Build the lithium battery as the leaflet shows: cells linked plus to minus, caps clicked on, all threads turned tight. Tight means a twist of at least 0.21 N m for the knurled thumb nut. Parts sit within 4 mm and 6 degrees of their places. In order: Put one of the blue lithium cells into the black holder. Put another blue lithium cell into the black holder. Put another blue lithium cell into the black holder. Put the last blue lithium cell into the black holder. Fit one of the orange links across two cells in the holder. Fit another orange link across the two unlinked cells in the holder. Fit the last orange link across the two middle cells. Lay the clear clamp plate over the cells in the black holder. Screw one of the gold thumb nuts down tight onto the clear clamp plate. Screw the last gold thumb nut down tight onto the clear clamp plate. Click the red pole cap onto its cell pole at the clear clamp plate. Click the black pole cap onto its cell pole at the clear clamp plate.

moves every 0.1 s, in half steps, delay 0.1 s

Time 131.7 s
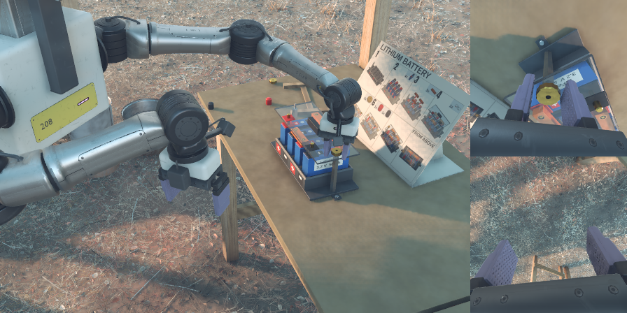C536 R472660435507600502588495453094e392631413 L557715547499600497404500528038e498654602

L500500500499378501500e501488501
L500500500499378501500
L501498499500378500500
L500502500500378500500
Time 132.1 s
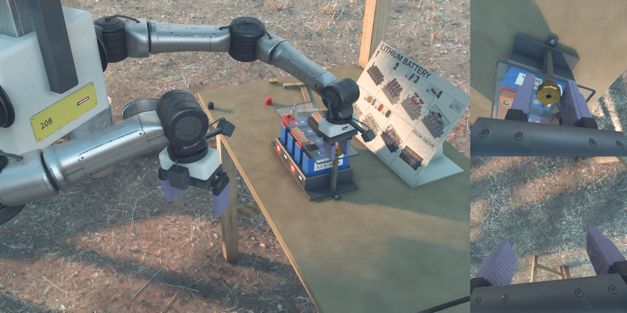C536 R472659435507600502588495453094e392631413 L558715547502600497418500443038e498653603

L500500500500378500500
L500500500500378500500
L500500500500378500500
L500500500500378500500
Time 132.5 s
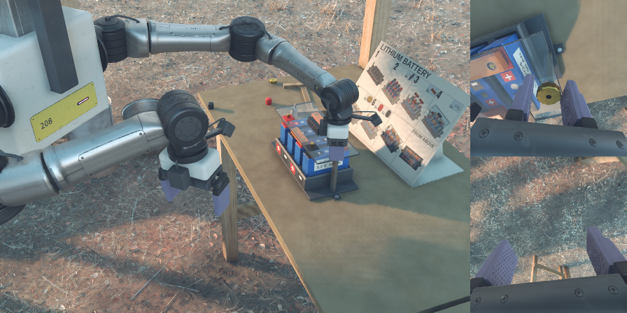C536 R472660435507600502588495453094e392631413 L558715547504600500504500400038e498653602

L500500503500378500500
L500500503499378501500
L500500500499378501500
L500500500500378500500
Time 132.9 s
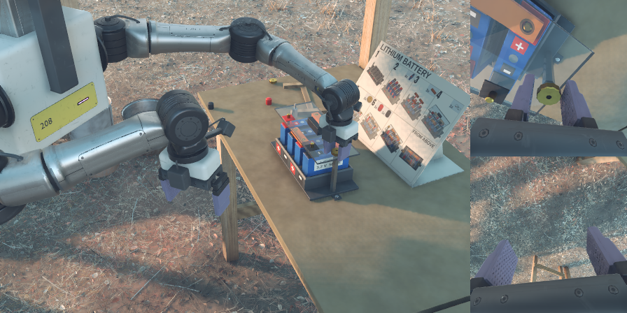C536 R472660435507600502588495453094e392631413 L558715547502600503581500441038e498653600

L499500499500382500500e500496494
L497500500500396500500
L500498500500414500462
L500498500500442500500
